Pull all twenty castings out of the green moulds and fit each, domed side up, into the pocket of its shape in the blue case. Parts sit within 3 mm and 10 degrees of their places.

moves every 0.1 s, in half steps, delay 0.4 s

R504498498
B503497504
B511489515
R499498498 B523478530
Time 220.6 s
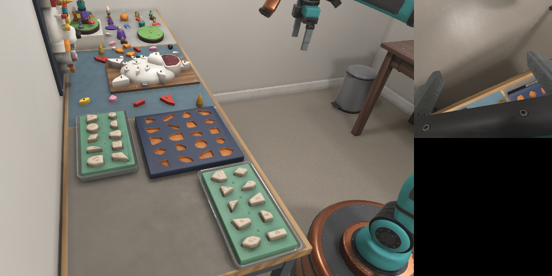C540 R587603512500600500502500400110

B535468544
B543461553
B547458558
B546459558
B542463553
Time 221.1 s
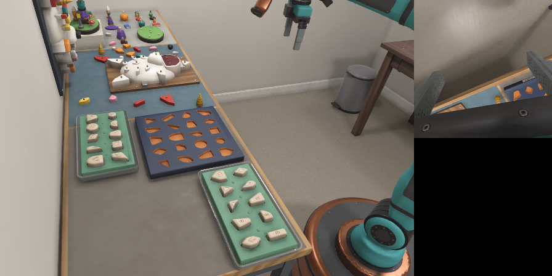C540 R573603512500600500509500400110

B534469544
B523478530
B511489515
hold
hold
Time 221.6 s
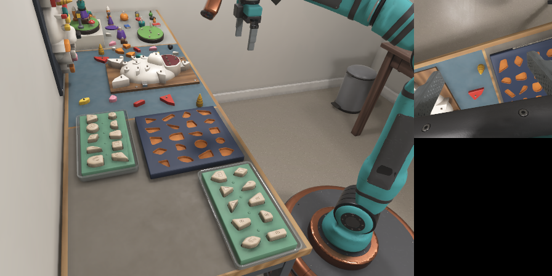C540 R532603505500600500528500404110

hold
hold
hold
hold
R504510478500496500460
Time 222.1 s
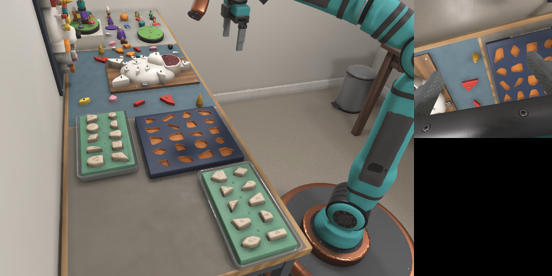C540 R528603503500600500530500405110

R507524452500490500460
R510544412500482500460
R512558382501478502460
R514572359500474500475
R514580345500474500500
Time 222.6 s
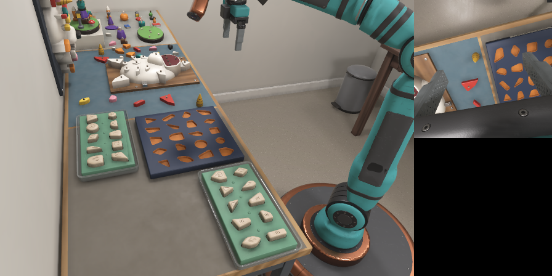C540 R528605501501600500532500405079

R514584341498472501500
R515586338498472501500
R515584338498472501500
R516586335498472501500
R514586336498474501500
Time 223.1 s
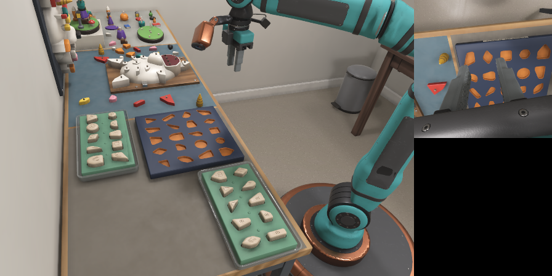C540 R529618476501600501547500412035

R514586336498472501500
R514586336498474501500
R515586338498472501500
R515580347498474501500
R512572360496474502500
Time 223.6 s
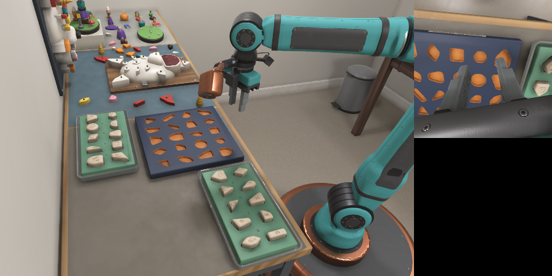C540 R531635444500600501562500422035

R510558387496480502500
R509544415498484501500
R505526448
hold
R502502490497498499500
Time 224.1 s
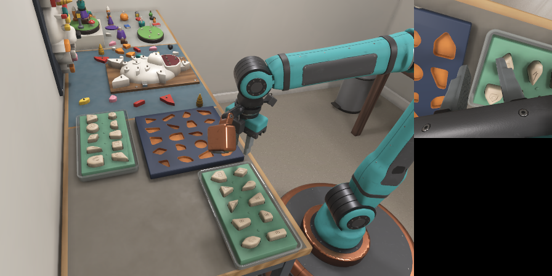C540 R533651416500600501575501434035

R501498497
hold
hold
R500516500
R500532500500502500500
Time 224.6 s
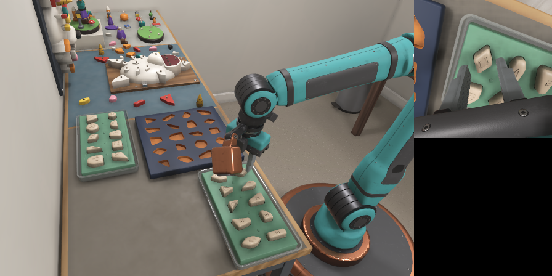C540 R534654409500600500578500437035

R500542500
R503538501
R503526501
hold
hold
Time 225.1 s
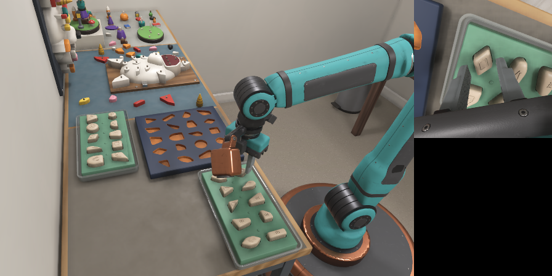C540 R534658409501600500578500437035

R502500499501500502465
hold
hold
hold
R501498502
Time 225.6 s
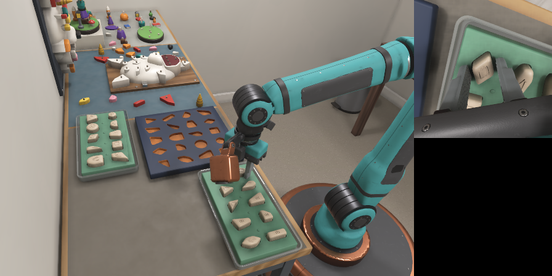C540 R534662409500600500577500437024

hold
hold
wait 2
R503496501
hold
hold
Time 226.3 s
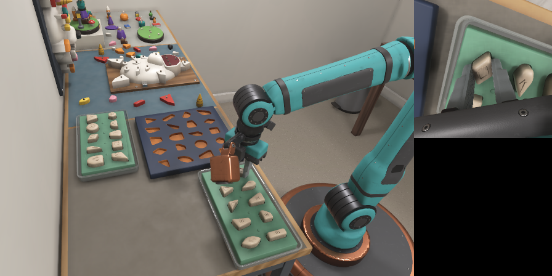C540 R534662409500600500577500437024

R503488501
R502478499
R502458499
R498442501
R484440508
R462448517
R427462528
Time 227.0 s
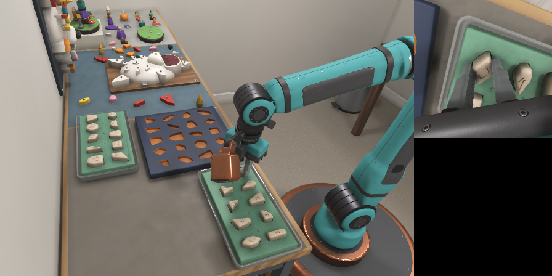C540 R534659409500600500577500437024

R398476538
R378486546
R367494551
R362498554500498500500
R360498555
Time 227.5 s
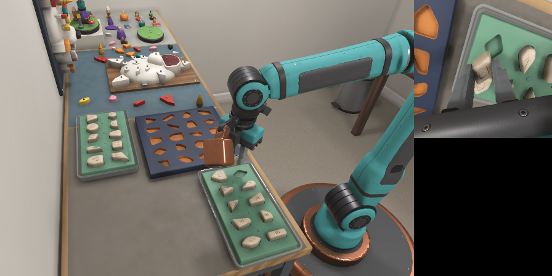C540 R525650412500600500577500437024

R358500556
R360502555
R367506551
R379510548
R403516538
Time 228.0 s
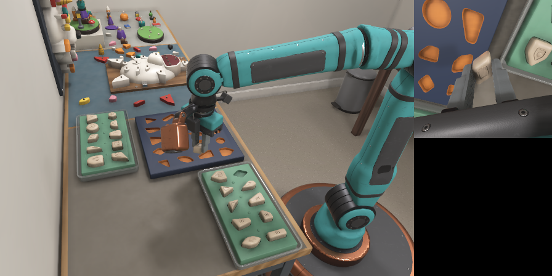C540 R498649423501600500578499437024

R429520527
R458516514
hold
hold
hold
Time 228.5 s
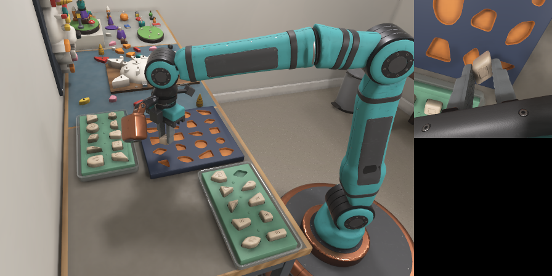C540 R475652432501600500578499437024

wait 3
R504496498
hold
hold
R503514496
R503532496
R503546496
R503548496
R501538497
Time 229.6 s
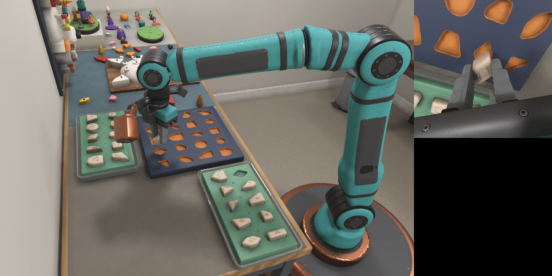C540 R473653432500600500578500437024

R504530498
R502516499
hold
hold
hold
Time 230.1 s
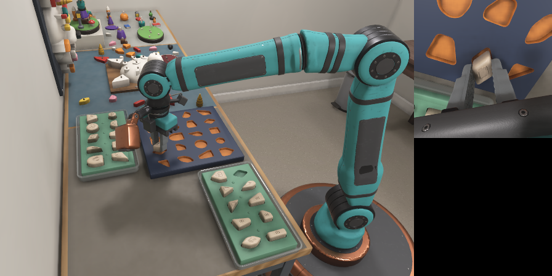C540 R473662432500600500578500437024

R502498499500500500510
R502498499500500500509
R502494499
R502474499
R505450497
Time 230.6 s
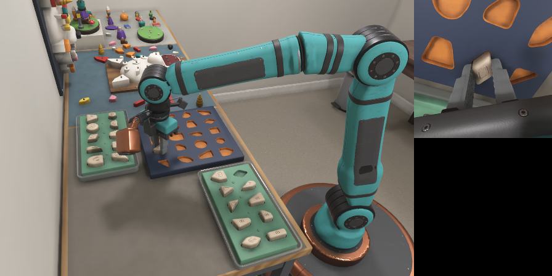C540 R473663432500600500578500437027

R523438488500504500500
R548440476501510502500
R586456457500516500500
R613470441500520500500
R637482429500524500500
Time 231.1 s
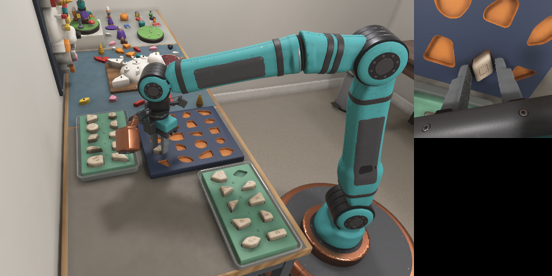C540 R473660432500600500578500437033

R649490423500526500500
R656496419500526500500
R660498417500526500500
R660500417500526500500
R659500420498526501500
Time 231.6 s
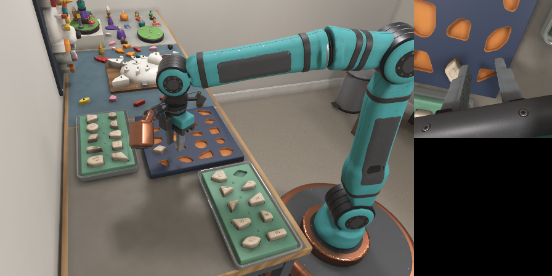C540 R491652422500600500570500429033

R650502424498524501500
R636504432497522499500
R611508444499518498500
R582510459499514498500
R550506475499510498500
